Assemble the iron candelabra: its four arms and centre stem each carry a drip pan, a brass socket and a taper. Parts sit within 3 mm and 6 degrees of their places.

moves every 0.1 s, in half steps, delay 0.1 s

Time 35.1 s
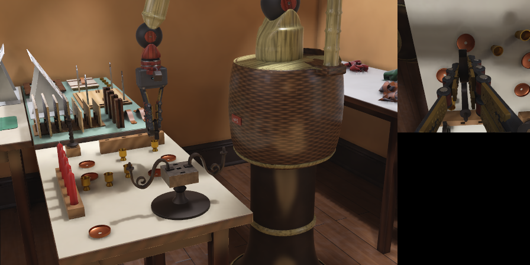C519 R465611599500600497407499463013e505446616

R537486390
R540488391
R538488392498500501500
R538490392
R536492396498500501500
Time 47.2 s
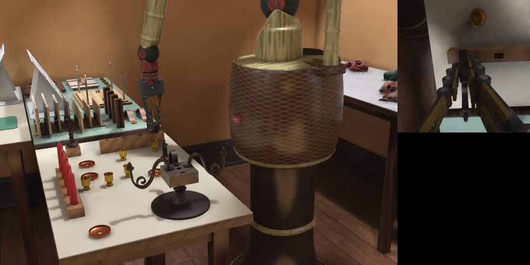C519 R456636673503600494408500462013e490469664

R504466499
R503448498
R506442494500496500500
R509444477500486500500
R511450459500474500500
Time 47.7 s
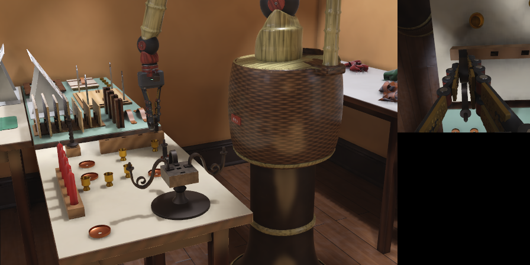C519 R457626672503600494408500460013e493462663

R514456442500466500500
R515458437501462502500
R517460436501460502500
R518462434500458500500
R518464434500458500500
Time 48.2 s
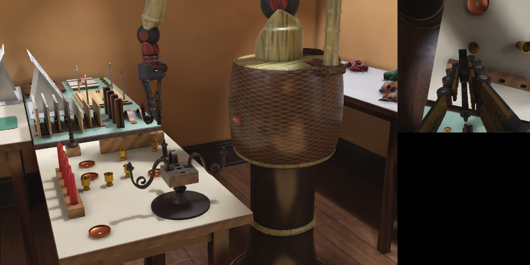C519 R460616657504600496425500433013e499452652

R516466434498458501500
R517466433498460501500
R517468433498460501500
R518470434500460500500
R517470436500458500500
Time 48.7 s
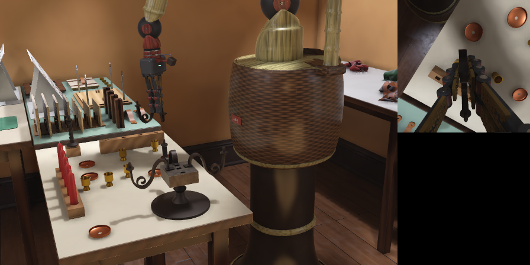C519 R464609641505600497454500411013e504445641

R517470433498458501500
R516470434498458501500
R518472434498460501500
R516474434498460501500
R517474433498460501500
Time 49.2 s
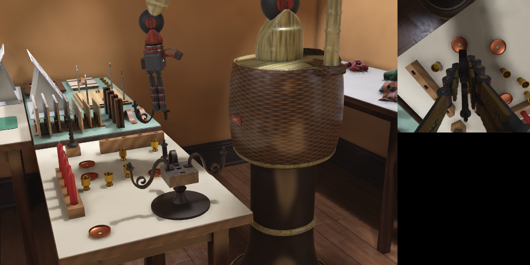C519 R468602624505600499490500401013e511440630

R518474434498458501500
R518476434497458499500
R517478436497460499500
R514478435498460501500
R516478434498460501500
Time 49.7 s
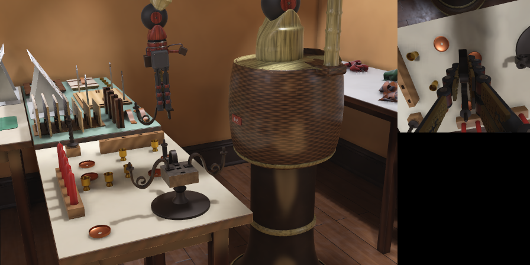C519 R472597607505600501526499403013e517437621

R516478434498458501500
R517478436497460499500
R517480436497460499500
R515482437497460499500
R514484435498458501500
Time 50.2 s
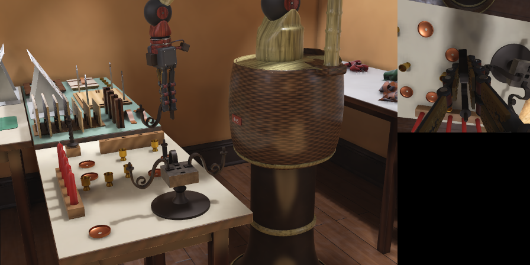C519 R476593590504600502559499419013e522434613

R515484437497458499500e504498466
R517486436497460499500
R515486437496460501500
R516490438496460501500
R516488438497460499500
